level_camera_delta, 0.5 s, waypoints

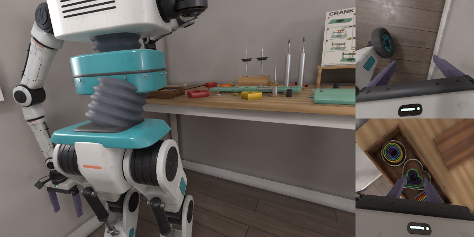R -152 100 1192, -4 98 22, 98 0 20, 60. L -567 628 786, 0 100 0, -95 0 31, 128. Base. Camera 988, -2 26 97, 100 7 0

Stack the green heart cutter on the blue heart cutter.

R500522500500501500496 L500500500 B500500500
